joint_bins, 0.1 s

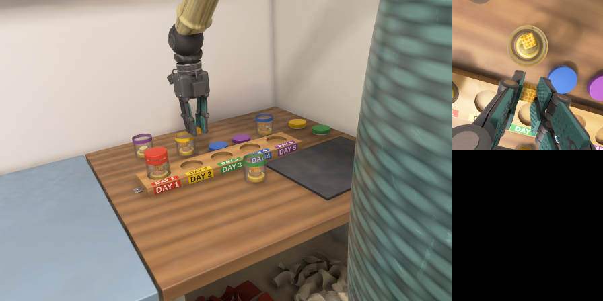R joints 128 -4 -2 83 6 -45 6, 865 -193 96, 0 0 -100, -14 -99 1, 20. Torso joints 660. Base. Camera 16 326 447, 74 -54 -40, -61 -79 -8

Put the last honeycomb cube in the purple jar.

122 125 128 114 128 120 131 44 128 128 128 128
